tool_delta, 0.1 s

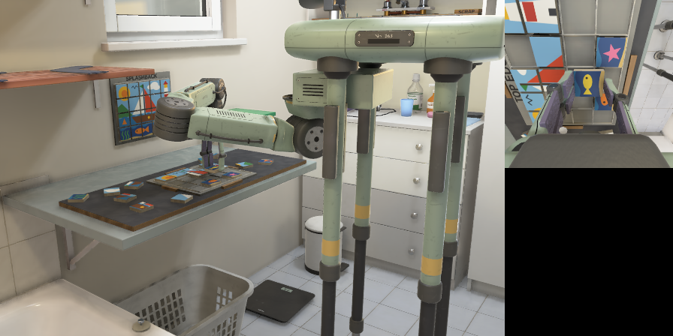R -131 417 1585, 0 100 0, 79 0 -62, 46. Base. Camera 490, 0 26 96, 100 2 0

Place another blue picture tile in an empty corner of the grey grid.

R557522501500501500492 B500500500
